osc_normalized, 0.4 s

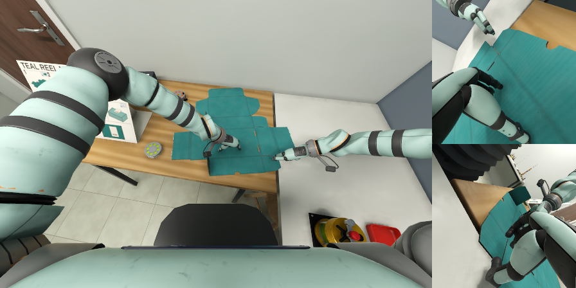R 364 -269 21, 16 22 -96, -10 97 20, 25, tips 13 13 90, 13 65 91, 5 37 62. L 418 -63 12, 9 0 -100, -6 100 -1, 56, tips 11 8 104, 11 -85 105, 5 -37 57. Base. Head 0 53. Camera 122 -1 579, 50 0 -87, 0 -100 0

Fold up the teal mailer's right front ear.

[-0.006, 0.020, -0.113, 0.000, 0.013, 0.000, 0.37, 0.000, 0.000, 0.000, 0.000, 0.000, 0.000, 0.000, 0.000, 0.000, 0.000, 0.000, 0.000, 0.000, 0.000, 0.000, -0.01, -0.002, 0.006, -0.003, -0.005, -0.007, -0.001, 0.000, 0.000, 0.009, 0.000, 0.000, 0.000, 0.000, 0.000]
